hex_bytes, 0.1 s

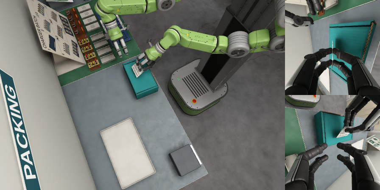R -125 914 597, 29 79 -55, 31 -62 -73, 24, tips 18 -20 147, 18 19 146, -18 20 146, -18 -20 147. L -28 937 524, -65 71 -27, 65 71 27, 0, tips 18 6 146, 18 -6 145, -18 -5 146, -18 6 145. Base. Camera 1886, -1 93 36, 100 2 0

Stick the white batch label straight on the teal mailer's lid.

8327DA8377FD7EB801D078008008008008008008008008008008008007F681A8287A3800800FFF800800800800800800800800800800800800800800800
